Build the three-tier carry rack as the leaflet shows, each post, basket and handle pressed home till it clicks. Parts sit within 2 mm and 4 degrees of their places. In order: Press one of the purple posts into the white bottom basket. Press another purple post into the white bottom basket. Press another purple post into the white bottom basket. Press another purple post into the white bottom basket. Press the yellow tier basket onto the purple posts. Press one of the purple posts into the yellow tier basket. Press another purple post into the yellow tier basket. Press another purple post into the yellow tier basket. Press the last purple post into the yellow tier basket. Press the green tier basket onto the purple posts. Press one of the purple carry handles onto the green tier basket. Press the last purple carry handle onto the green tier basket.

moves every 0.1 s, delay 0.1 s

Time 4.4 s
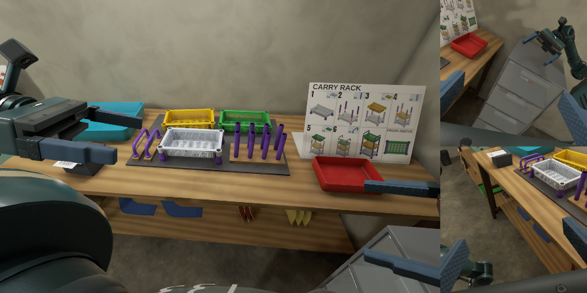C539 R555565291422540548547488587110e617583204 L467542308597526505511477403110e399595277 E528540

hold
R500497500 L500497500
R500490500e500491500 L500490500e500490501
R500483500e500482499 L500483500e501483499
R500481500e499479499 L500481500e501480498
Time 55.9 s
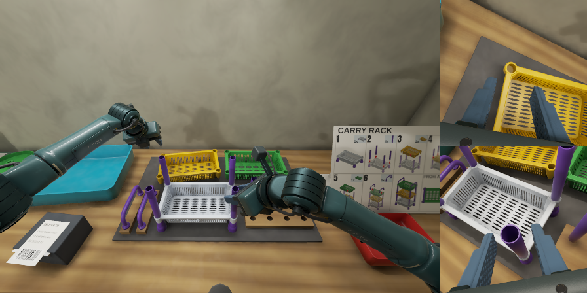C536 R509597334452569554575500566042e600589279 L437607398506584554598484514037e404564299 E500536

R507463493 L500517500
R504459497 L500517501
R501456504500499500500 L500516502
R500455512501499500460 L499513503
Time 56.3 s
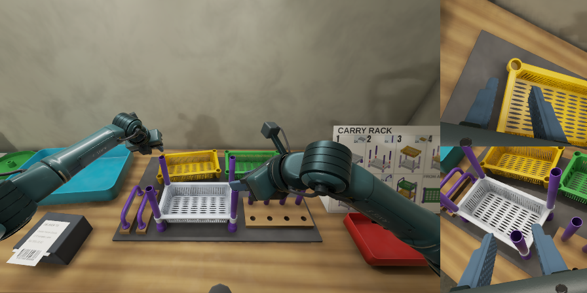C536 R511583332452569554575500566042e601582285 L437613398506584554598484514037e405567298 E500536

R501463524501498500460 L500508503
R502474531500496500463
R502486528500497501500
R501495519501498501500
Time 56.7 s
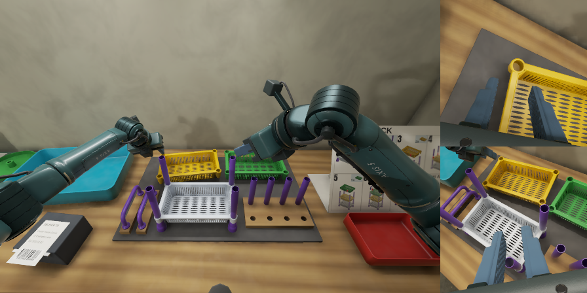C536 R512565342450569552572500570015e597573294 L437617399506584554598484514037e407568299 E500536

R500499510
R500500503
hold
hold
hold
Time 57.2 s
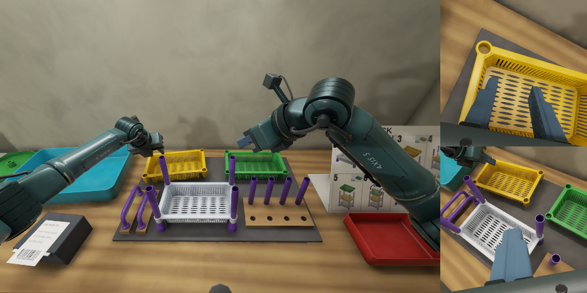C536 R512565346449568552571500570000e596572295 L437617399506584554598484514037e407568299 E500536

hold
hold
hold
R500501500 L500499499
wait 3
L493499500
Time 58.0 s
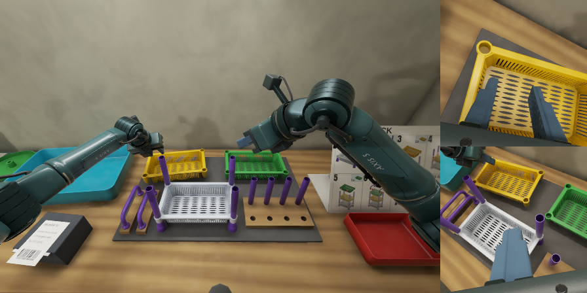C536 R512565346449568552571500570000e597572295 L437617398506584554598484514037e407568299 E500536

L485499501
L476500502
L472500502
L476500502
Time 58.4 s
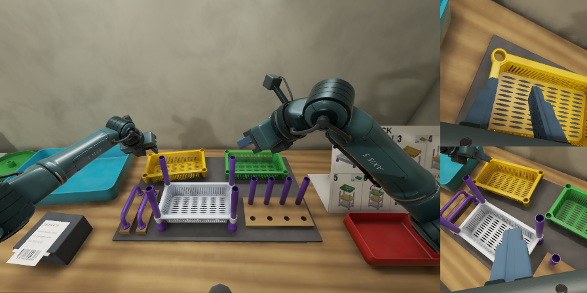C536 R512565346449568552571500570000e597572295 L431616399506584554598484514037e405567298 E500536

L483500501500501500500
L491501500
hold
hold
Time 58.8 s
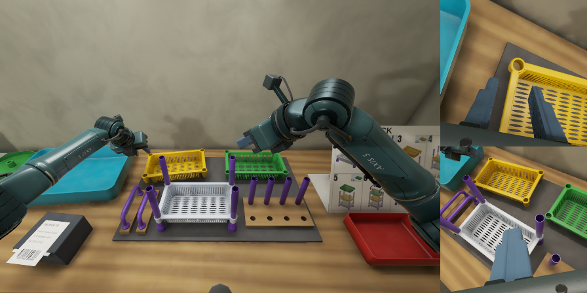C536 R512565346449568552571500570000e597572295 L423617399506584554598484513037e402567296 E500536

hold
L502507500
L504514500
L505519500
L505521500500501501500
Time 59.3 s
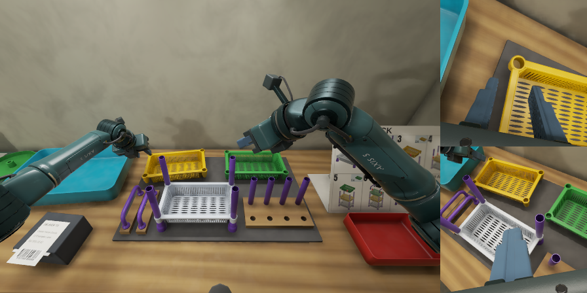C536 R512565346449568552571500570000e597572295 L424620399506584554598484513037e403568297 E500536

L504522500
L503521500
L502517500
L503514500
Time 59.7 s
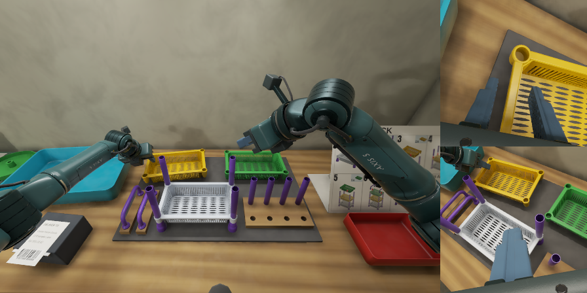C536 R512565346449568552571500570000e597572295 L426629399506584554598485513037e407571297 E500536

L502508500
hold
hold
L499500500500500500463
hold
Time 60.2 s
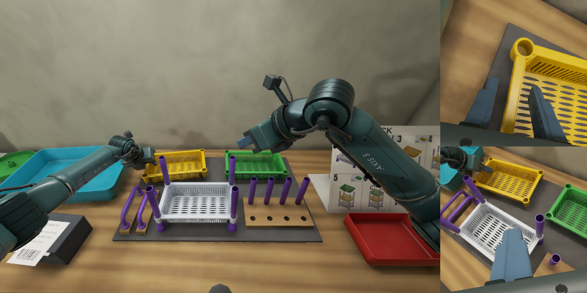C536 R512565346449568552571500570000e597572295 L427633399506584554598485513037e408573297 E500536

hold
hold
hold
hold
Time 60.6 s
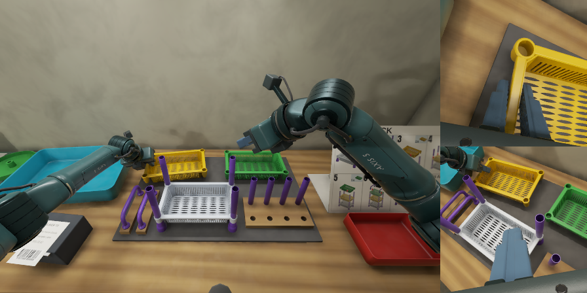C536 R512565346449568552571500570000e597572295 L426633399506584554598485513015e408573297 E500536

hold
hold
L500491502
L499480503
L499467502
